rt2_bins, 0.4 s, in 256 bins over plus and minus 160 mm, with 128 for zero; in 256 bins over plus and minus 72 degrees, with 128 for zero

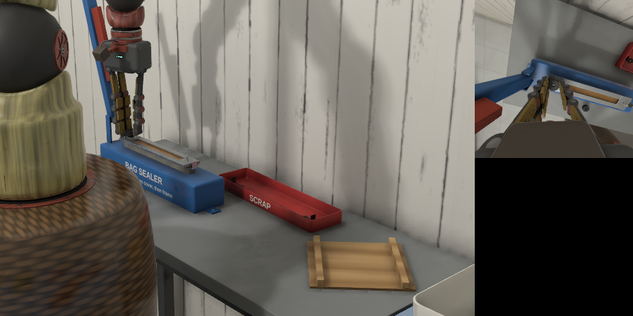R 392 433 111, 0 -1 -100, 46 -89 0, 24. Camera -273 -989 576, 52 79 -33, 84 -55 0

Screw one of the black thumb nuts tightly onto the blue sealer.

0 128 128 128 128 127 48 190
